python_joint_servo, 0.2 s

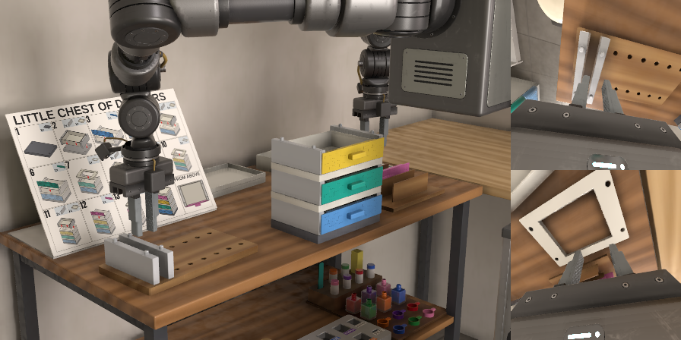R joints 92 42 -123 93 -58 1 -22, 516 -363 870, -1 0 -100, -30 -95 0, 47. L joints 93 58 -124 100 -59 -4 -50, 458 454 875, 0 0 -100, 0 -100 0, 24. Torso joints 800. Camera -587 1286 1361, 65 -71 -28, -74 -68 0
right.servo_j([1.607, 0.735, -2.154, 1.620, -1.015, 0.010, -0.386])
right.gripper.move(0.047)
left.servo_j([1.627, 1.014, -2.157, 1.743, -1.035, -0.062, -0.866])
left.gripper.move(0.024)
torso.move(0.800)

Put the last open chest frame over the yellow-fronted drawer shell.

right.servo_j([1.564, 0.734, -2.200, 1.450, -0.938, 0.066, -0.672])
